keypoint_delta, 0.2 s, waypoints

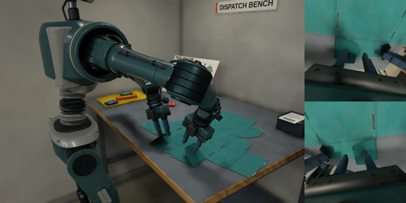R 134 462 788, -25 93 27, 62 37 -69, 45. L 35 463 895, 25 93 -27, 62 -37 -69, 45. Base. Camera 519, -1 33 94, 100 3 0

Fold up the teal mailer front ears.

R504488495539529456529498466 L496487504460530543469499533 B500500500
